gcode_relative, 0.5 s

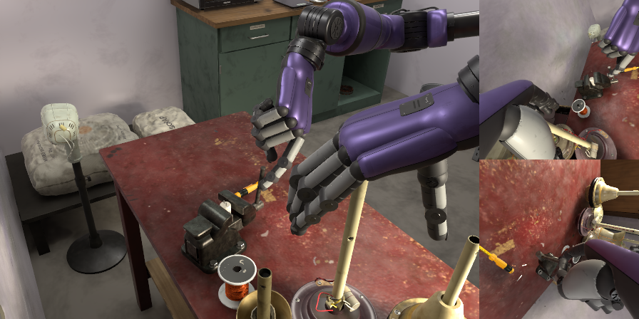R 924 117 195, 78 22 -59, -52 75 -41, 0, tips 57 137 165, 50 196 211, 9 71 112, -17 66 103, -38 66 95. L 645 458 310, 0 0 -100, -100 0 0, 168, tips 26 19 216, 37 -183 218, 7 -183 219, -22 -184 213, -49 -181 180. Camera 719 992 746, 20 -81 -55, -97 -25 1

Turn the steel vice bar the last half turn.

T1 G91 G1 X74.0 Y-41.6 Z-28.9
T1 M100 (index) 1.4 -4.0 1.7
T2 G91 G1 X-0.1 Y0.0 Z0.0
